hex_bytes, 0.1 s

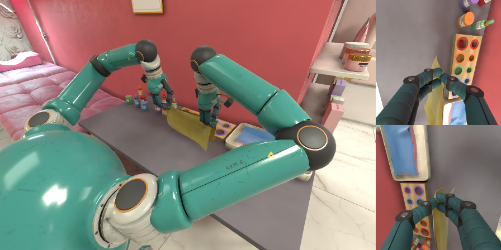R 80 336 524, 17 96 22, -58 28 -76, 0, tips 0 -10 146, 12 3 146, -12 3 147. L -98 335 655, 17 96 22, 59 -27 76, 0, tips 0 12 145, 12 0 146, -12 -1 145. Base. Camera 503, -1 55 83, 100 2 0

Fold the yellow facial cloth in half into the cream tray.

8387E8806800800800FF78008008008008008008008008007C9813802800800800FFF800800800800800800800800800800800800
